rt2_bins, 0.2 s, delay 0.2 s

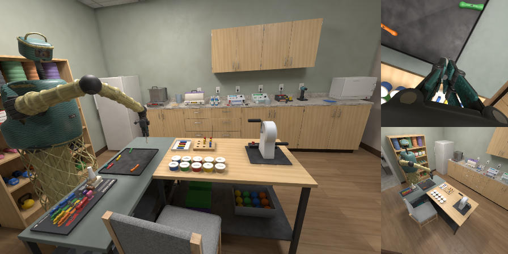R 675 225 185, 1 0 -100, -9 100 0, 6. Base. Camera 1313 -1060 712, -16 93 -33, 99 15 -6

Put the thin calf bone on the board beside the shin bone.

0 111 94 129 128 128 127 255 128 128 128
